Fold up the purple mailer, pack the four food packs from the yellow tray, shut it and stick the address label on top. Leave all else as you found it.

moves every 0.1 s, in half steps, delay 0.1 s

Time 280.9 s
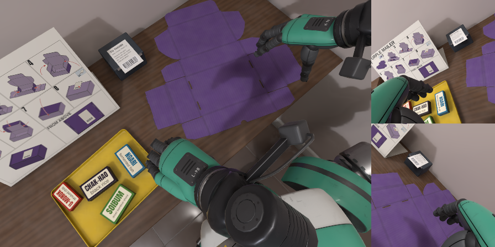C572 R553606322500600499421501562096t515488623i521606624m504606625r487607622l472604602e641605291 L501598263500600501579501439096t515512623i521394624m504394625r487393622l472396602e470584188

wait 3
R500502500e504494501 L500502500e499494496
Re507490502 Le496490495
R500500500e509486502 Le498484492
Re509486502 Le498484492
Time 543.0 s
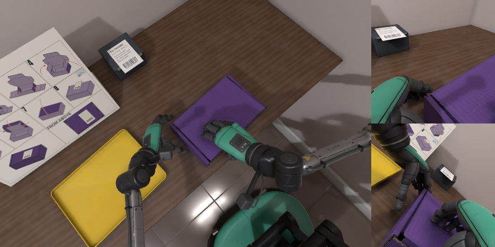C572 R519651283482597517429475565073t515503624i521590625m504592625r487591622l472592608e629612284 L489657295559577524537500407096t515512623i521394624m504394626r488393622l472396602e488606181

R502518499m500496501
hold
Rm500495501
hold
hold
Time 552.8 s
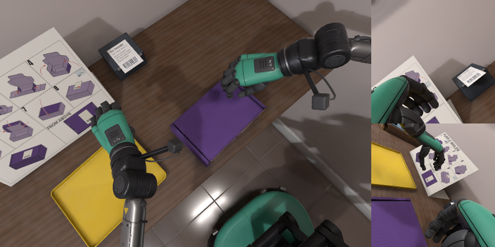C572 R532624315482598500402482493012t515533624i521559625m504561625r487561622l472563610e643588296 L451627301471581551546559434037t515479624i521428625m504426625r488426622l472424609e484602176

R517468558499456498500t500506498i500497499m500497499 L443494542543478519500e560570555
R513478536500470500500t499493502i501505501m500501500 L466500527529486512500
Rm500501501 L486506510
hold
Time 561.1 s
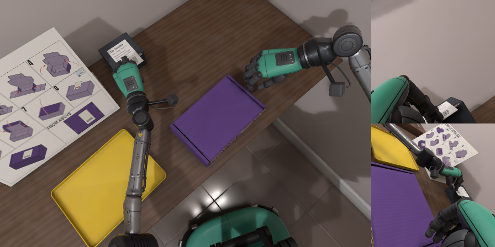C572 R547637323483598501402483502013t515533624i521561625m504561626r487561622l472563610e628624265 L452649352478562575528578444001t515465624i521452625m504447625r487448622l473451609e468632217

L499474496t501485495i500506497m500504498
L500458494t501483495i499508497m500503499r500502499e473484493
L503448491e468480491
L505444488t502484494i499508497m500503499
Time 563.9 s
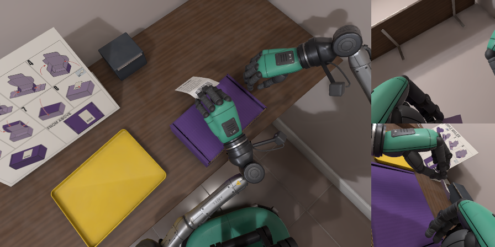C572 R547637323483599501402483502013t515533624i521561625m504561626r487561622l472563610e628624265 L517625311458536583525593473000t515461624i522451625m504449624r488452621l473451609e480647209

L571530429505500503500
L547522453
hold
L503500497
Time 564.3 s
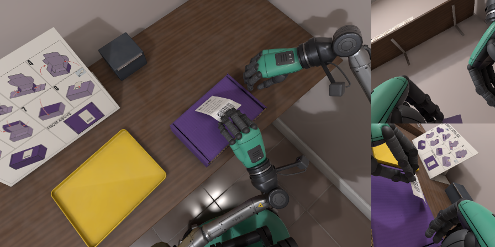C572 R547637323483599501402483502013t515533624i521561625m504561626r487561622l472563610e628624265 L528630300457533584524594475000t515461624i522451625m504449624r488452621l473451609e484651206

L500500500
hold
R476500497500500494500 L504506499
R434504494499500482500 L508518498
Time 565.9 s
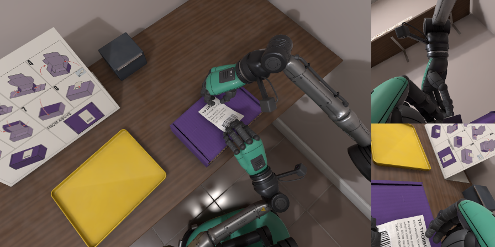C572 R520642314505600500400505502013t515533624i521561625m504561626r487561622l472563610e606619270 L532642297457533584524594475000t515461624i521451625m504449624r488453621l473451609e487653203

R492510494499500498500 Lt501496499i500503499m500501499
R489522491 Lt500501500i501500500m500499500r500499500l500499500
R491528490 Li500498500m500498500r500498500l500498500
R496526495 Lt500501499i500494501m500498500r500497500l500497500
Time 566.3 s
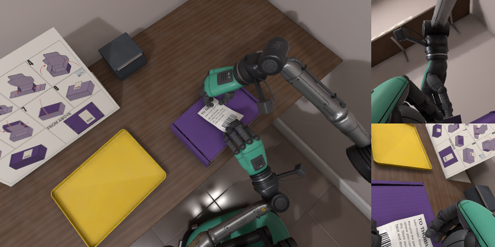C572 R519644313505600500400505502013t515533624i521561625m504561626r487561622l472563610e605620269 L532642297457533584524594475000t515462624i521451625m504449624r488453621l473451609e487653203

R499524498 Lt500502499i500495500m500497500r500497500l500497500
R502522499 Lt500506500i500496499m500494501r500492500l500494500
R502514499 Lt500507501i500487501m500494501r500489501l500491500
Lt501507501i500487501m500495501
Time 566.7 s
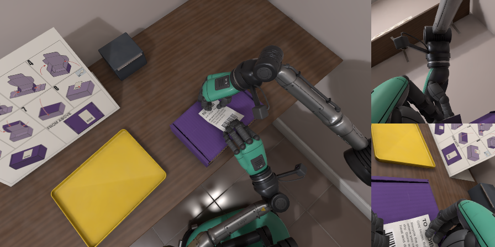C572 R518649313505600500400505502013t515533624i521561625m504560625r487561622l472563610e606622268 L532642297457533584524594475006t515467624i521449625m504443624r488446621l473445609e487653203

Li500492501r500495500l500493500
Li500499499r500498500
Ri499500501 L500500500m500499500
hold
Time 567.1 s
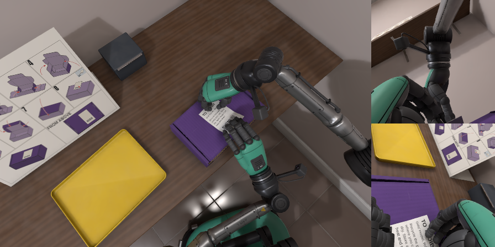C572 R518649313505600500400505502012t515533624i521560625m504560625r487561622l472563610e606622268 L532642297457533584524594475018t515472624i521439625m504440625r488439621l473437609e487653203

R502506499
R502512499 L502498499t500499500
R502516501
R502518501m501501500 L503496497
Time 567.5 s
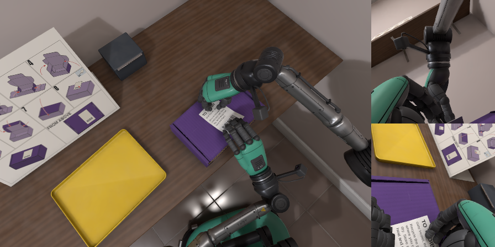C572 R518649312504600500400504502012t515533624i520559625m504560625r487561622l472563610e606622268 L532642297457533584524594475018t516472624i521439625m504439625r488439622l473436609e487653203

Ri500502500 Lt499498500
L503496497
Ri501504501m500502501
L505496496t500497499
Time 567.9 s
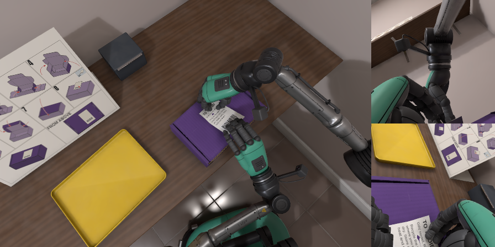C572 R518649312504600500400504502011t515533624i521558624m505559624r487561622l472563610e606623268 L533642296457533584524594475018t514472625i521439625m504439625r488439622l473436609e487653203

Ri501505502m499503502 L505496496
L505494496
L505494496t501497499
Ri500506502m499504502 L507494496
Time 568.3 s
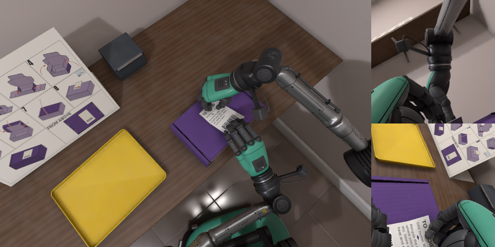C572 R518649312504600500400504502011t515533624i521558625m504559625r487561622l472563610e606623268 L533641296457533584523594475017t514471624i521439625m504439625r488439622l473436609e487653203

L505496496t501498500
Ri500506502
L500498500
L502498499
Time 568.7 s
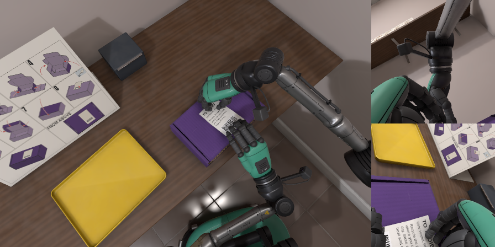C572 R518649312504600500400504502012t515533624i521559625m504560625r487561622l472563610e606623268 L534640295457533584523594475014t515468624i521439625m504439625r488439622l473436609e488653203

Ri501507501m500503501 L501496498
L502498499
L502498499
Rm500503502 L502498499
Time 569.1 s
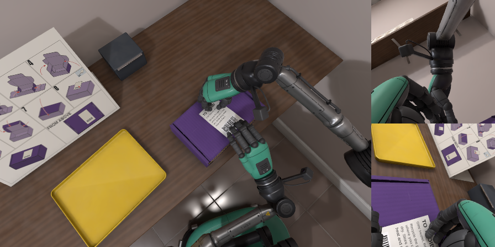C572 R518649312504600500400504502013t515533624i521560625m504561625r487561622l472563610e606623268 L535640295457533584524594475014t515468624i521439625m504439625r488439622l473436609e488653203

Ri500507502 L502496499
L502498499
Ri500507503 L502498499
hold
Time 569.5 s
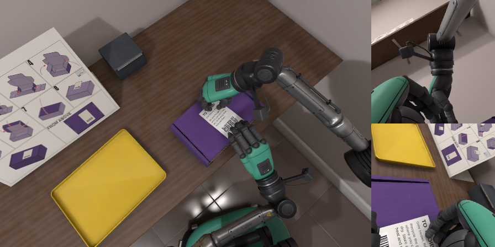C572 R518649312504600500400504502013t515533624i521560625m504561625r487561622l472563610e606623268 L535639294457533584524594475014t515468624i521439625m504439625r488439622l473436609e488653203

Rm500503502
Ri501508502
hold
hold
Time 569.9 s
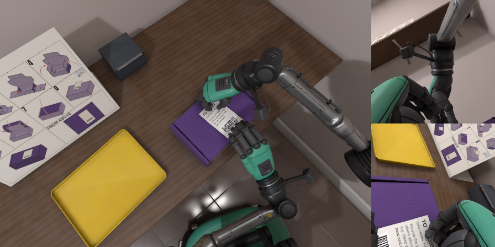C572 R518649312504600500400504502013t515533624i521560626m504561625r487561622l472563610e606622268 L535639294457533584524594475014t515468624i521439625m504439625r488439622l473436609e488653203

hold
hold
Ri500509502 L497502505
Ri500509501
hold
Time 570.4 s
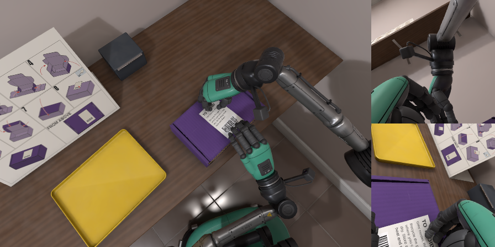C572 R518649312504600500400504502013t515533624i521560625m504561625r487561622l472563610e606623268 L535639294457533584523594475014t515468624i521439625m504439625r488439622l473436609e488653203

Rm500502502
Rm500502502
hold
R499514498498500501500t500505500i500498501m500496501r500495500l500494500 L488490489t500506500i500493500m500493500r500493500l500493500
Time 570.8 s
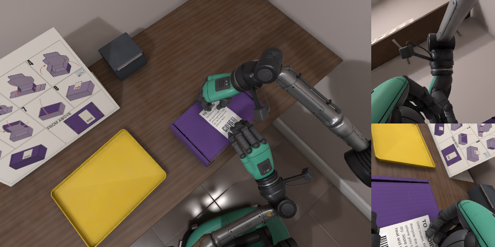C572 R518649312504600500400504502013t515533624i521561625m504560625r487561622l472563610e606623268 L535639294457533584524594475014t515468624i521439625m504439625r488439622l473436609e488653203

R499506496499502504500i500497500m500495500 L470472467t500512500i500487500m500488500r500490500l500488500
R498500492498502509500t500505500i500496500m500495500r500494500l501493500 L445462456498498501500t500513500i500487500m500487500r500489500l500487500
R499492488500500513500t500505500i500495500m500495500r500494500l501494500 L422466461497494503500r500491500e433492470
R504488484499500511500t500505500m500495500 L406474471497490505500e426484470
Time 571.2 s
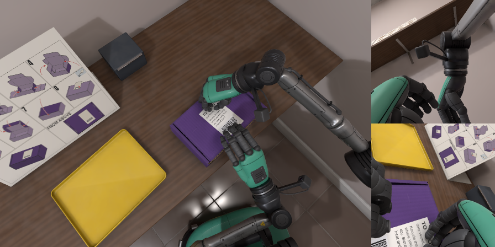C572 R517648311498600500400498502002t515539625i521557625m504554626r487554622l472555610e608625267 L525633287456534583523594474040t515481624i521426625m504425625r488426622l473423609e479653198

R513492481500500506500t500505500i500495500 L398480480497488505500e426478468
R519496478t501507498i500496499m500498499 L395484485495488506500e430476462
R522500475t502522490i499488495m500494497 L394486485495486506500e432472462
R520502475t505535480i498481490m501490494 L394486485495486506500e434468459
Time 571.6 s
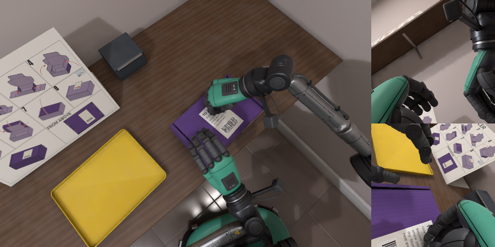C572 R520647308495600500400495502000t515543624i521553626m504551625r487551622l473553610e612627266 L507630284450534579522594473042t515482624i521425625m504424625r488424622l473422609e468650193

R519508480t506537477i498478489m501489494 L394486485495488506500e436464458
R513512486t505532481i498480490m501491495 L415488487497490505500e450470465
R507518494t503521488i497485494m500493497 L457494494499494502500
R502514499t502513493i499489496m500496498 L489498499
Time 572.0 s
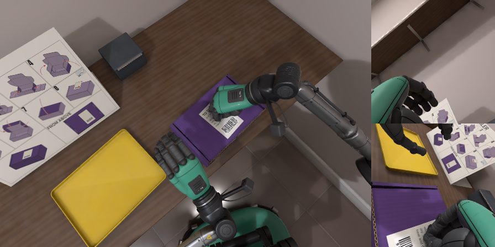C572 R523649304495600500400495502000t515550622i522554626m504549624r487551622l473553610e617629264 L488627281443534574521594473043t515482624i521425625m504424625r488424622l473422609e454642184

R502510499t501504497i499494498m500498500
Rt500496501i498500500m500501501
Rt499496500i499500500
Rt499497500
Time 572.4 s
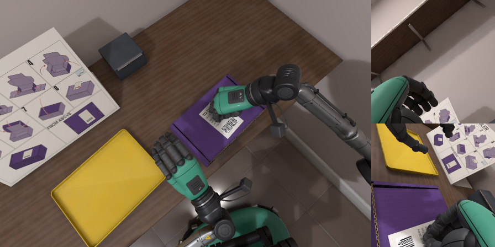C572 R523649304494600500400494502000t514546622i523553626m504549625r487551622l473553610e617630264 L488627280442534574521594473043t515482624i521425625m504424625r488424622l473422609e454642184

hold
hold
R510510493
R522510483
R529508477
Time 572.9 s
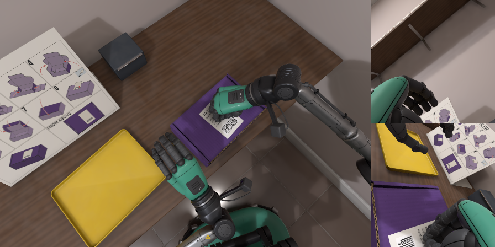C572 R524649303494600500400494502000t514546621i523554626m504549625r487551622l473553610e619630263 L488627281442534574521594473043t515482624i521425625m504424625r488424622l473422609e454643184

R530508474t500498500
R528508475i500499500e535502490
R525506480m499502501
R504506499
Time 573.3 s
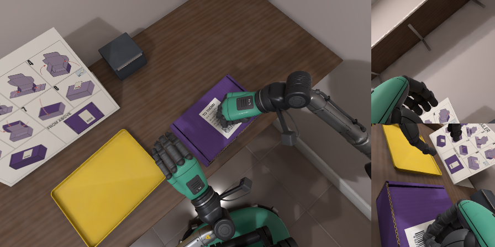C572 R530649299494600500400494502000t515545621i523554626m503549625r487551622l473553610e626631261 L488627281442534574521594473043t515482624i521425625m504424625r488424622l473422609e454642184

R480506518m500501500
R466506533t500506498i499495498m500499499
R461506539t499500501i499500500m500501501
R461506539i500501500m500501501
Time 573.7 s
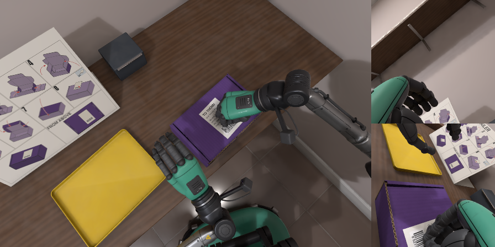C572 R526650302495600500400495502000t514545621i522552625m503549624r487551622l473553610e619629264 L488627281442534574521594473043t515482624i521425625m504424625r488424622l473422609e454642184

R463508538
R463508536t500501500
R465508535
R476508524
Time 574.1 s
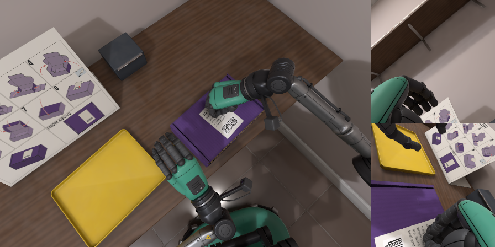C572 R519649309495600499400495502000t514544622i522552625m503548624r487551622l473553610e610626266 L488627280442534574521594473043t515482624i521425625m504424625r488424622l473422609e454642184

Rt501515494i499493497m500498499
Rt504529485i498485493m501494497
Rt505532482i497483492m501493496
hold
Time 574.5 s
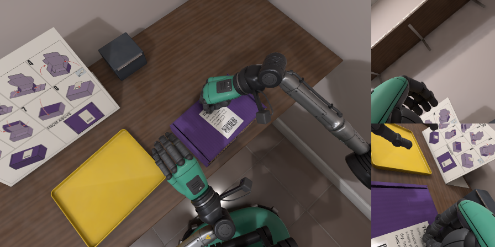C572 R516649311495600500400495502000t515549621i525550624m503548624r487551622l473553610e608626267 L488627281442534574521594473043t515482624i521425625m504424625r488424622l473422609e454642184

R510484505500502500500t503512492i496494496m500498498r500502500l499503500
R524446512501502502500t503489504i500506501m499509502r500509500l499509501
R549424523502506508500t501465510i501522503m500524504r499519501l499520500
R579438533501508510500t499457511i502529503m500528504r500518500l500517500
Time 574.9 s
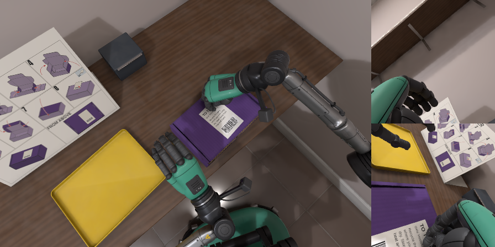C572 R519643313494600500400494503000t513562614i521547622m503548622r487557622l472559610e611623268 L488627281442534574521594473043t515482624i521425625m504424625r488424622l473422609e454642184

R602460543501510512500m500520503r501510499
R610468547502510514500t501468506i501520501m501513500r501508499l501508499
R610468547502512514500i499506500
R609468545500512513500t501496500
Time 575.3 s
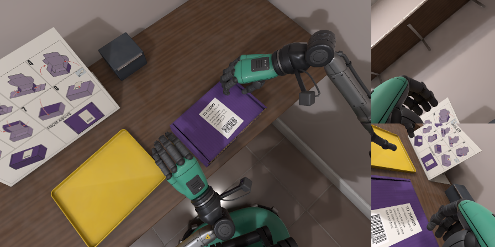C572 R536635320486599502401486509037t512521625i523574625m503572625r488572621l472574610e622624267 L488627281442534574521594473043t515482624i521425625m504424625r488424622l473422609e454642184

R607466546501512512500t501499500
R607466546501510512500t501500500r500501500
R585476535501508510500
R545488518t501501500i499499501
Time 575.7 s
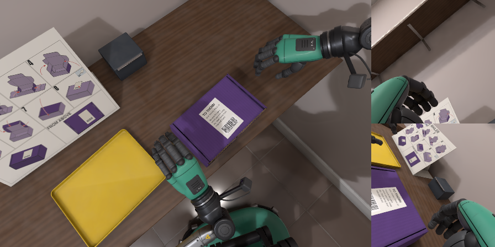C572 R560628331476597505405476518045t514517625i522577625m504576625r488576621l472578609e636622263 L488627281442534574521594473043t515482624i521425625m504424625r488424622l473422609e454642184

R512496505
Ri499499500m500499500
hold
hold
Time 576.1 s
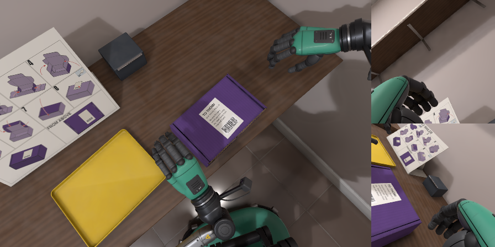C572 R563627332475597505405475519043t514518625i521576625m504576625r488576621l472578609e636622263 L488627281442534574521594473043t515482624i521425625m504424625r488424622l473422609e454642184

hold
hold
hold
hold
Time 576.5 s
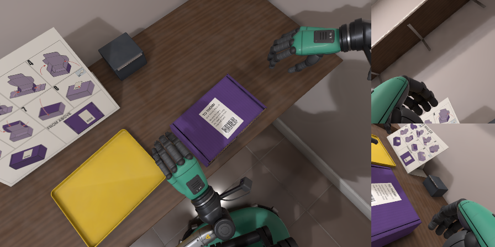C572 R563627332475597505405475519043t514518625i521576625m504575625r488576621l472578609e636622263 L488627281442534574521594473043t515482624i521425625m504424625r488424622l473422609e454642184

hold
R500500500
hold
hold
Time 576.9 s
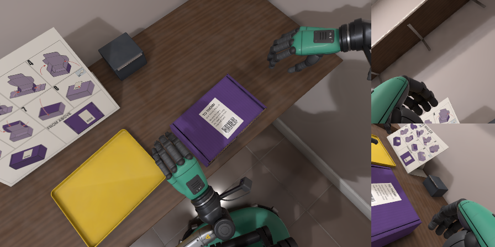C572 R563627332475597505405475519043t514518625i521576625m504575625r488576621l472578609e636622263 L488627281442534574521594473043t515482624i521425625m504424625r488424622l473422609e454642184

done
